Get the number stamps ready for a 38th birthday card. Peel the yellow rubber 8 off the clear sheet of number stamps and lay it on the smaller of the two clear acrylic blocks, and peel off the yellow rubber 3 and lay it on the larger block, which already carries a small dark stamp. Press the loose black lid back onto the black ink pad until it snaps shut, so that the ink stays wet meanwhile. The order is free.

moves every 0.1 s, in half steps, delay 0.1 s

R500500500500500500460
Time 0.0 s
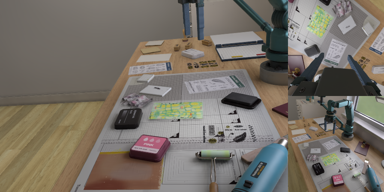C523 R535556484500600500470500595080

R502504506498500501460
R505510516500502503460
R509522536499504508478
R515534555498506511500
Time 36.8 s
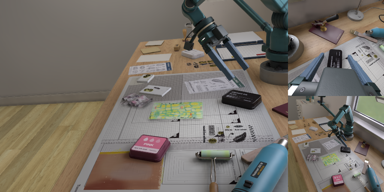C523 R561578450547575455431500428080

hold
hold
hold
hold
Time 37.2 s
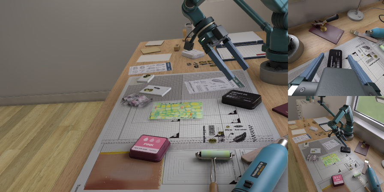C523 R561578450547575455431500428080

done
